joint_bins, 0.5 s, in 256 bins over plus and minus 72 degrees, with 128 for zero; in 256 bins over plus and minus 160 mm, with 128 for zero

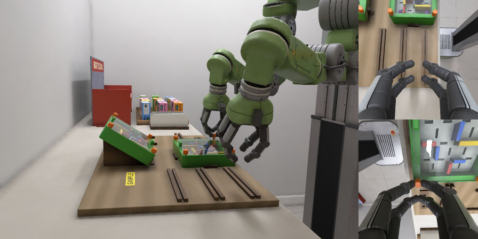R joints -37 -23 77 56 94 163 139, 395 -25 78, 1 -25 -97, 100 0 1, 8, tips 18 -12 146, 18 12 146, -18 5 145, -18 -5 145. L joints 38 -6 87 20 86 -153 32, 444 377 108, 0 -42 -91, -100 0 -1, 16, tips 18 16 146, 18 -16 146, -18 -16 146, -18 15 147. Torso joints 771. Base. Camera 683 1002 277, -15 -98 -15, -99 15 2

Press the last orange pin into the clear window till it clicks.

128 129 124 131 130 126 129 0 129 133 123 128 122 120 128 122 121 128 135 121 128 128 128 128 128 128 128 31 128 128 128 128 128 128 128 128 128 128 128 128 128 128 128 128
